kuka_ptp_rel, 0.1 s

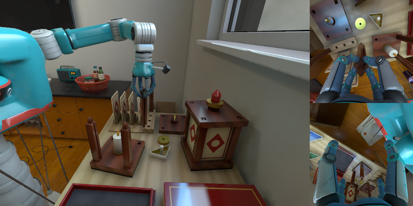R joints 109 40 -54 124 122 -98 18, 245 -66 342, 0 0 -100, -9 100 0, 126, tips 0 -73 123, 72 0 123, 0 72 123, -72 0 123. L joints 89 73 -78 103 -78 87 1, 466 311 210, -1 0 -100, 68 -73 -1, 15, tips 0 14 122, 15 0 122, 0 -15 122, -14 0 122. Torso joints 378. Base. Camera 685 -179 427, -30 85 -43, 94 34 2

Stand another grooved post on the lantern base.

L: PTP_REL {A1 0.01, A2 -1.31, A3 0.27, A4 -0.24, A5 -0.30, A6 0.15, A7 -3.05}
L: GRIP(0.5)
